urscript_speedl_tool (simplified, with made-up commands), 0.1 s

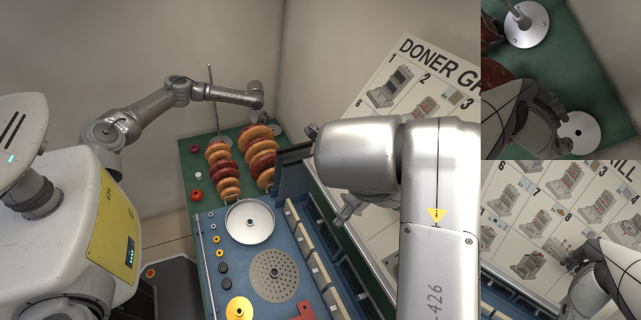R 215 388 209, 0 100 0, 96 0 28, 104, tips 9 -10 133, 25 112 135, 7 113 135, -11 113 131. L 104 800 966, 66 68 32, 61 -73 30, 23, tips 15 -31 134, 26 -70 135, 7 -70 135, -11 -43 71. Base. Camera 899, -3 75 66, 100 4 0

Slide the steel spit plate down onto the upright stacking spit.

right: speedl(in_tool([0.000, 0.000, 0.000, 0.00, 0.00, 0.00]), a=5)
right: rq_move(0)
right: set_thumb([0.000, 0.000, 0.000])
right: set_index([0.000, 0.000, 0.000])
right: set_middle([0.000, 0.000, 0.000])
right: set_ring([0.000, 0.000, 0.000])
left: speedl(in_tool([0.000, 0.000, 0.000, 0.00, 0.00, 0.00]), a=5)
left: rq_move(198)
left: set_thumb([0.000, 0.000, 0.000])
left: set_index([0.000, 0.000, 0.000])
left: set_middle([0.000, 0.000, 0.000])
left: set_ring([0.000, 0.000, 0.000])
set_base([0.000, 0.000, 0.00])
